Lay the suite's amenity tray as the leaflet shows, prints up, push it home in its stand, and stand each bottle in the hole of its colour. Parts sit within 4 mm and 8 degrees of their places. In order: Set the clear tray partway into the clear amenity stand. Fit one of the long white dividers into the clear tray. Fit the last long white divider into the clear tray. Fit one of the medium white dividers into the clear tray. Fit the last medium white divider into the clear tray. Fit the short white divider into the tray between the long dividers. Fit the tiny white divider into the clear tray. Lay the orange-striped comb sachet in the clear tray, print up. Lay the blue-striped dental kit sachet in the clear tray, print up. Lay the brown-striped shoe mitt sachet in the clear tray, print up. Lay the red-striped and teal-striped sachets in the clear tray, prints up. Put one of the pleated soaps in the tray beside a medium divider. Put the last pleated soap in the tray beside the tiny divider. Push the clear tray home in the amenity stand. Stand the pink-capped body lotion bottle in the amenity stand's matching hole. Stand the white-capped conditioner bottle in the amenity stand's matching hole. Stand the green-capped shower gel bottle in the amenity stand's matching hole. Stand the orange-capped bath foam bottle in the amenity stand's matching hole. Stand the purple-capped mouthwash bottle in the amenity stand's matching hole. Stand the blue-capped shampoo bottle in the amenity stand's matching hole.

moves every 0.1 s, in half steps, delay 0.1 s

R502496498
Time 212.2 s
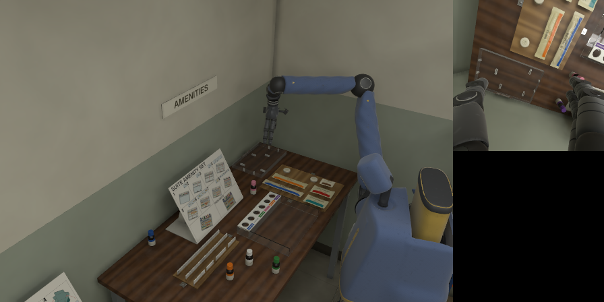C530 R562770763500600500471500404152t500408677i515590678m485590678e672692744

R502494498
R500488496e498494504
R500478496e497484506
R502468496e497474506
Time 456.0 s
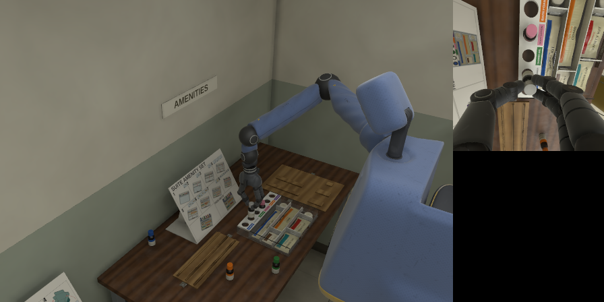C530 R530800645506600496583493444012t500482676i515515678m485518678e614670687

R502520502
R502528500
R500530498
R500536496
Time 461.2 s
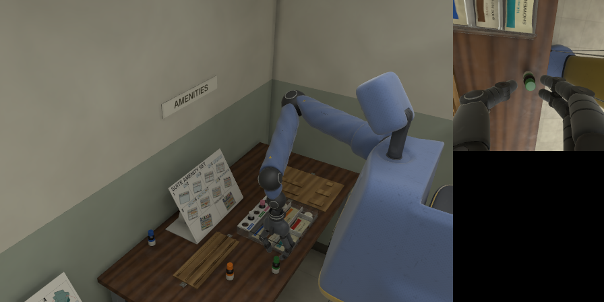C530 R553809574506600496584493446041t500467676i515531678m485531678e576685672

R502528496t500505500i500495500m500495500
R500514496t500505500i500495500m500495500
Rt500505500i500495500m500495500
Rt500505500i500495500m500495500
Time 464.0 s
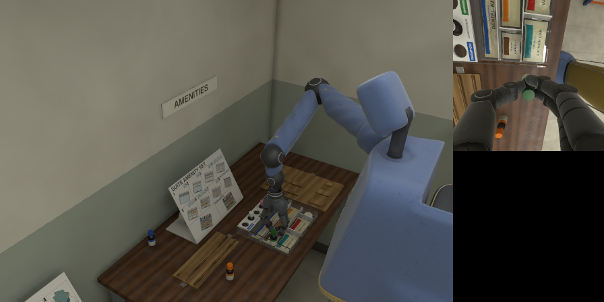C530 R553799604506600495583493445007t500483676i515503675m485520678e610672686

R497496606
R499496608
R499496610e577494511
R495496610e566494508
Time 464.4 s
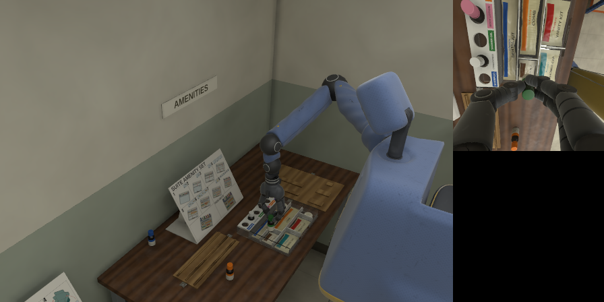C530 R552798624506600495583493445006t500483676i515503675m485520678e625672689

R479498605e538494503
R462496597
R443496575504502500500
R437498553
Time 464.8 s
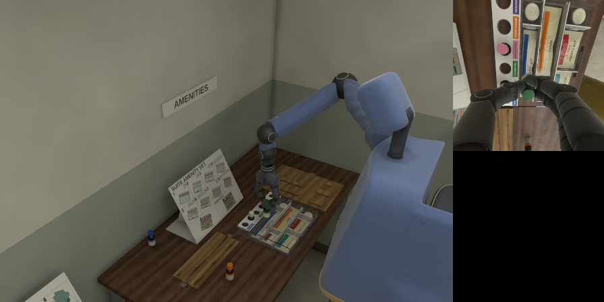C530 R548798647506600495583492445006t500483676i515503675m485520678e633670690

R449506532
R470512518
R490508505
hold
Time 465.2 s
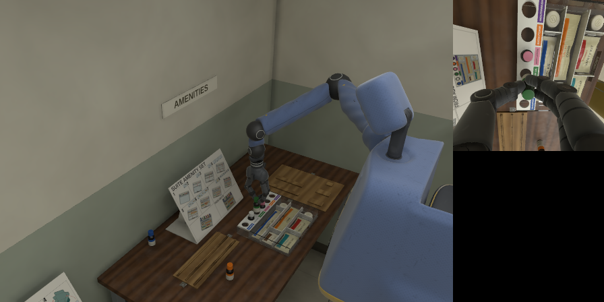C530 R537800656506600496583493444006t500483676i515503675m485520678e626671689

hold
R506498501500500504500e514500501
R510500505499500508500
R511502507499500508500
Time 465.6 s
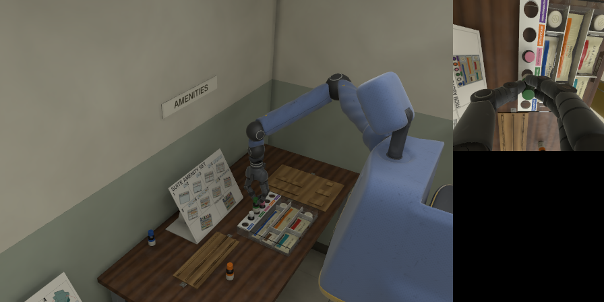C530 R538800657505600496583494444006t500483676i515503675m485520678e627671689

R511504507499500506500
hold
hold
hold
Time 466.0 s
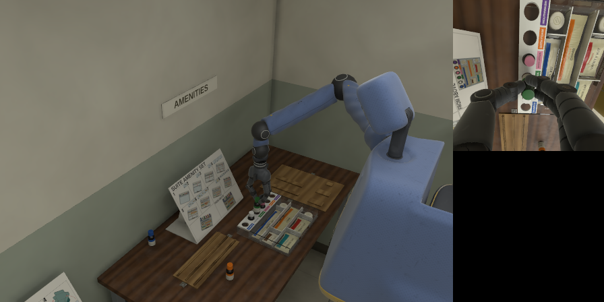C530 R539802658501600495583497445006t500483676i515503675m485520678e633672690

R500504496
R500514496498500500500
R500524498
R500530498
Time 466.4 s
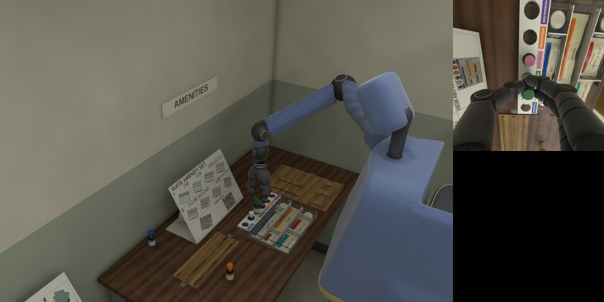C530 R539804658501600494583496444006t500483676i515503675m485520678e632674690

R500536496
R500536496
R500530496
R500520496e496512500
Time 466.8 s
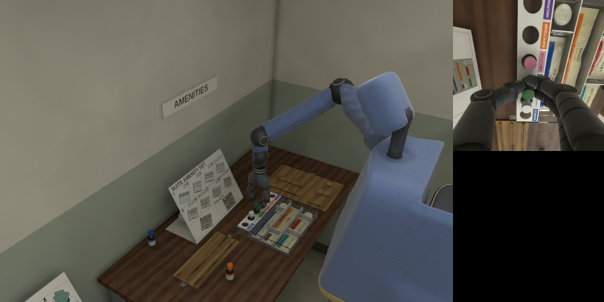C530 R539812658501600494583496445006t500483676i515503675m485520678e630678690

R502510496e500504502
hold
hold
hold
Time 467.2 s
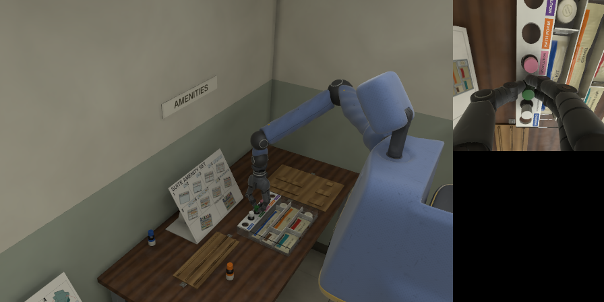C530 R539814658501600494583496445006t500483676i515503675m485520678e630678690

Rt500503499m500494498
Rt500499500m500499500
Rt500499500i500502500m500502500
Rt500498500i500503500m500503500
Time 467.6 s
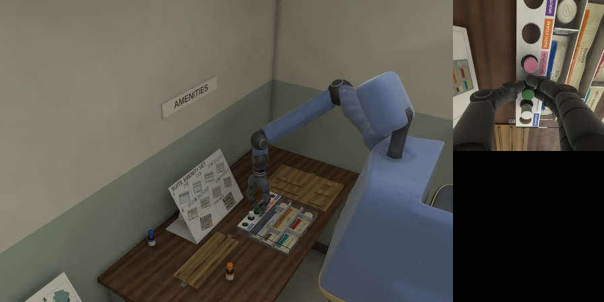C530 R539814658501600494583496445008t500481676i515503675m485521679e630678690

Rt500497499i500505500m500504499
Rt500492500i500514502m500507500
Rt500484500i500521502m500514499
Rt500486501i500523502m500512500
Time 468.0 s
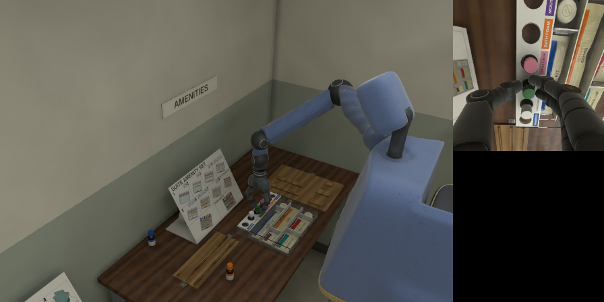C530 R539814658501600494583496445028t500472676i515516677m485529678e630678690

Ri500519502m500507500
Ri500512501m500502500
hold
Rt500499500
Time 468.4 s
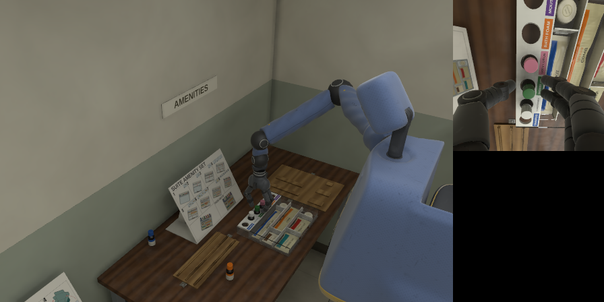C530 R539814658501600494583496445049t500464677i515534678m485536678e630678690

R500484498
R500458498
R494440481
R482438454
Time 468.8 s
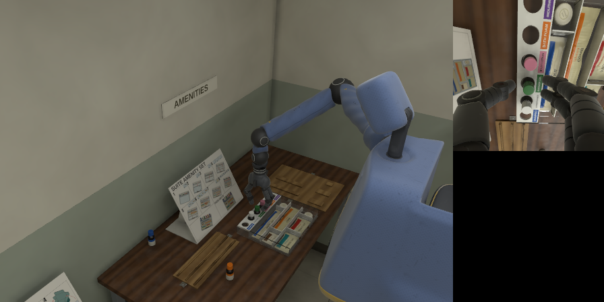C530 R539808657500600494583497444050t500463677i515535678m485536678e631675690

R472454425e456478494
R464478407500500498500
R461494398
R461500394500500496500
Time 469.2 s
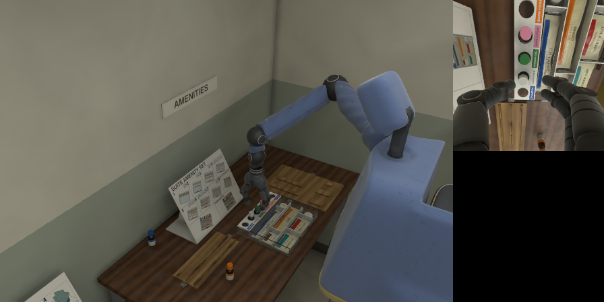C530 R533802642501600495583496444050t500463677i515536678m485536678e623672689

R461498396e410506478
R463500396e414504477
R463498396e412508470
R463498396500498498500e412510470
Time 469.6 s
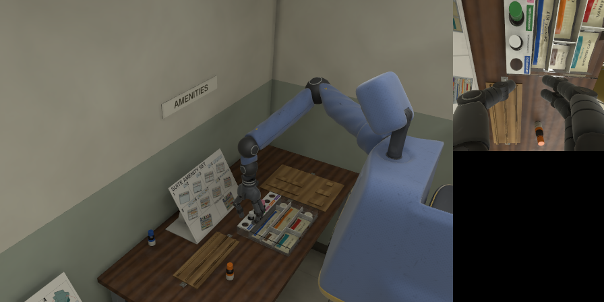C530 R524802618502600496583496444050t500463677i515536678m485536678e598673682

R463498394e411514464
R461498394e411510460
R461498396498500498500
R461496396
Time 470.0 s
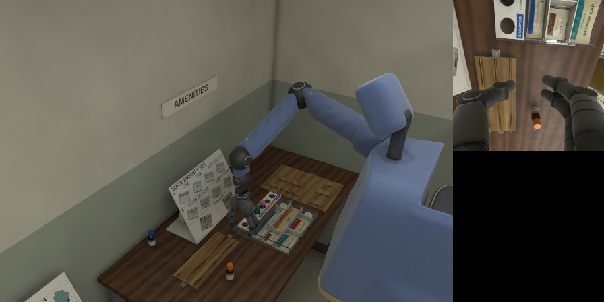C530 R515802596504600496583495445050t500463677i515535678m485536678e577675673

R465502397500500498500
R461498396e413512442
R462498402e421508443
R468498411500498500500e428510446
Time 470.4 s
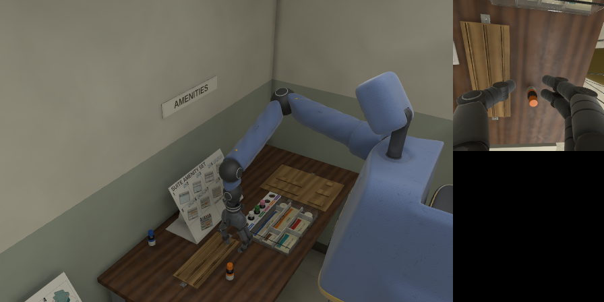C530 R508803577505600496583494445050t500463677i515536678m485536678e563677663

R476500428e447510457
R482498448500500500500
R489496469
hold
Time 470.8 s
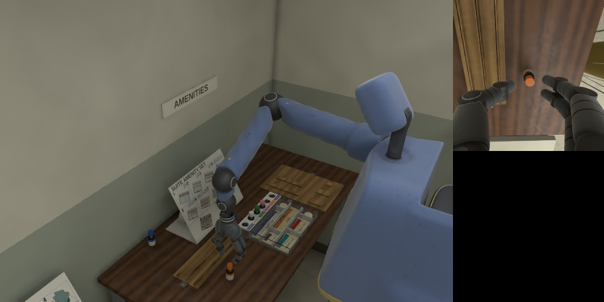C530 R503803563505600496583494445050t500463677i515536678m485536678e549679652

hold
R500498498
hold
R500508496t500505500i500495500m500495500
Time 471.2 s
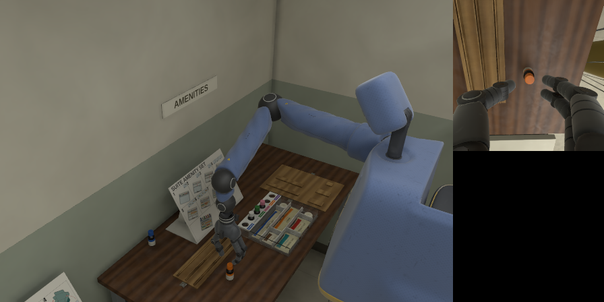C530 R502803563505600496583494445050t500463677i515536678m485536678e549679652

R501526494500500498500
R503540494t500505500i500495500m500495500
R502542496t500505500i500495500m500495500
R502538496t500505500i500495500m500495500
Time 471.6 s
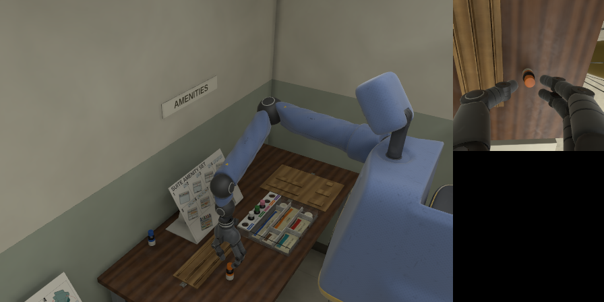C530 R503809563506600496583492445040t500468677i515530678m485531678e548683651

R502532496t500505500i500495500m500495500
R502522496t500505500i500495500m500495500
Rt500505500i500495500m500495500
Rt500505500i500495500m500495500
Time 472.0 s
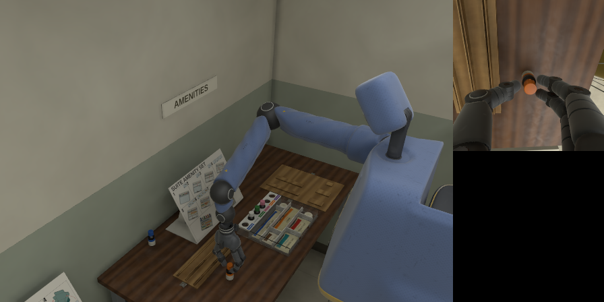C530 R503816563506600496583492445027t500475677i515524678m485525678e548688650

Rt500505500i500495500m500495500
R500498498t500505500i500495500m500495500
Rt500505500i500495500m500495500
Rt500501500i500495500m500495500
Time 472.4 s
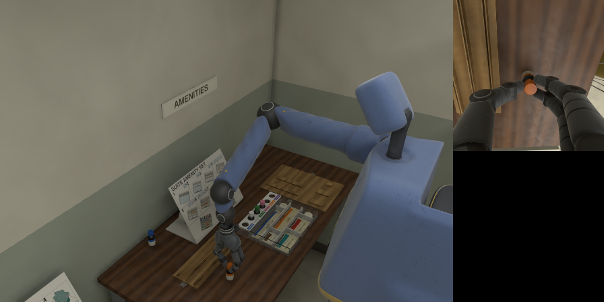C530 R503816563506600496583493445016t500480677i515519678m485519678e548688650

Rt500502499i500499499m500499499
Rt500506497i500497498m500496498
Rt500510496i500495497m500494497
Rt500510496i500493497m500493497
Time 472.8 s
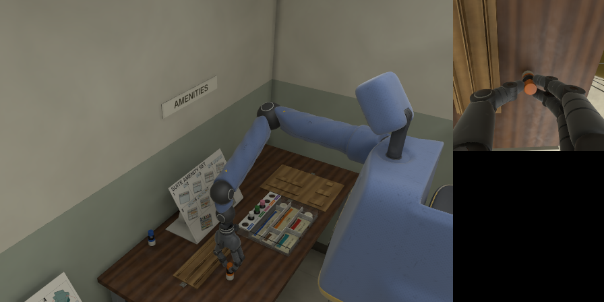C530 R503816563506600496583493445014t500481676i515517678m485518678e548688650

Ri500493498
hold
hold
R500472498
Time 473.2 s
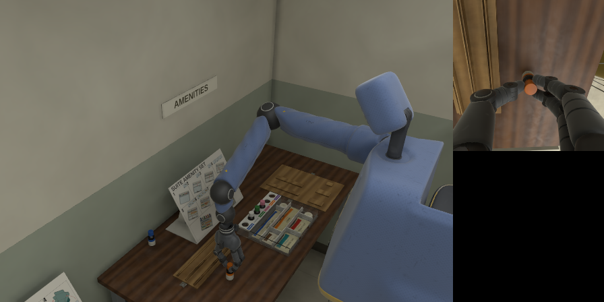C530 R503816563506600496583493445013t500482676i515517678m485518677e548688650

R500446500
R505422508
R514414523
R527434555e552442547
